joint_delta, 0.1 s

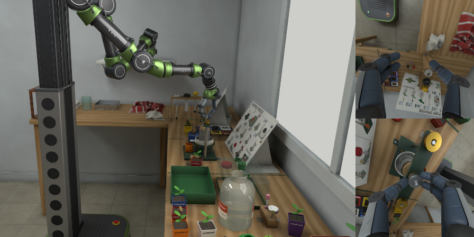R joints -19 39 49 7 -61 166, 671 -6 1026, -19 -11 -98, -83 -51 22, 24, tips 0 -21 145, 12 20 146, -12 21 146. L joints 45 7 127 -29 -102 -147, 335 542 1195, 1 0 -100, -3 100 0, 60, tips 0 39 145, 12 -38 147, -12 -38 146. Torso joints 836. Base. Camera 490 -1621 1451, 2 96 -27, 100 -1 3

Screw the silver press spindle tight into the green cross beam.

R504502500575469325510t500494500i500506500m500504500 L500500500500500500501t500500500i500500500m500499500 B500500500
